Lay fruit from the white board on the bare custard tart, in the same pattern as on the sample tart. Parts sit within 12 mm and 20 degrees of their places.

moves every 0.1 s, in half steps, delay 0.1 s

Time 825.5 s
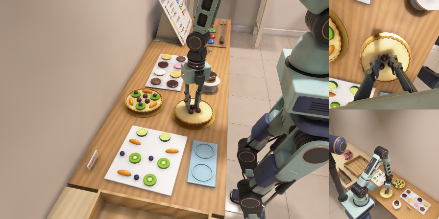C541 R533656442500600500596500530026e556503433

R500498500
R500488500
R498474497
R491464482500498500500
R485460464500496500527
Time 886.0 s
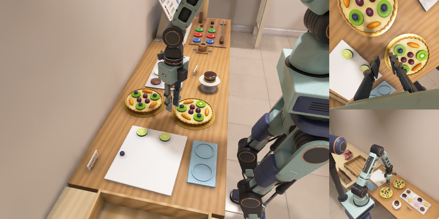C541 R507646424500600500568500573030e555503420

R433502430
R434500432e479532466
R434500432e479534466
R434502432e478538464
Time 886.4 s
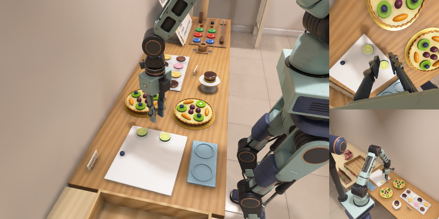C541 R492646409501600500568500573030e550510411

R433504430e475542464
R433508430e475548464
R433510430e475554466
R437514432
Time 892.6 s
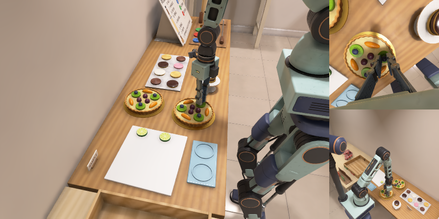C541 R542654447501600500568500573017e561500441

hold
hold
R498498501
R500486500
R500472500
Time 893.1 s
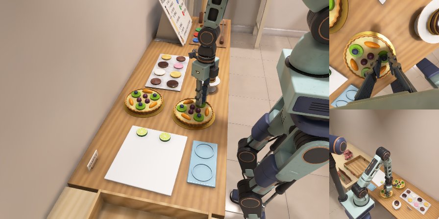C541 R542654447500600500568500573022e562499440

R502454499
R504440499500500500540
R506432498500500500540
R510430497500500500540
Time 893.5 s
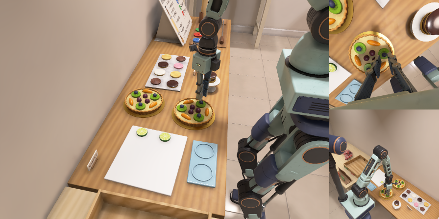C541 R543643447500600500568500574027e572490436

R515430496500500500540
R518432494500500500540
R526436491500500500540
R532442489499500498540
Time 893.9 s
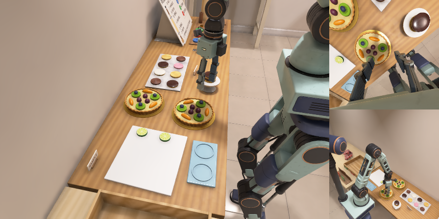C541 R547628446499600500568500574080e588480431

R532456489500500497540
R524472492500500497537
R514488495
hold
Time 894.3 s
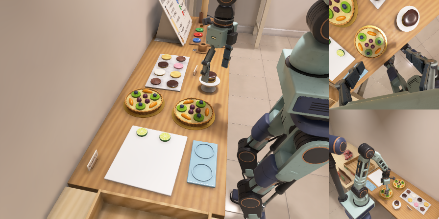C541 R553619444500600500568500574136e598476428

R500500500500500500500
hold
R500500500
hold
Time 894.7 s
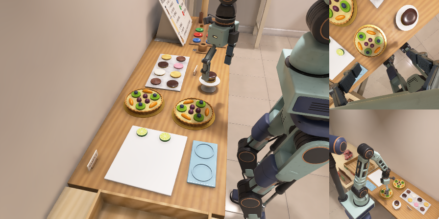C541 R553619444500600500568500574138e598476428

hold
hold
hold
hold
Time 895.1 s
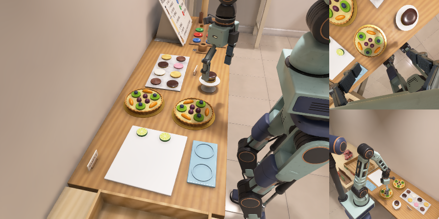C541 R553619444500600500568500574138e598476428

hold
hold
hold
hold
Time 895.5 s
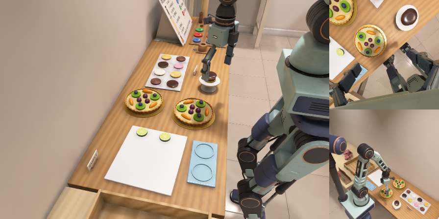C541 R553619444500600500568500574138e598476428

done
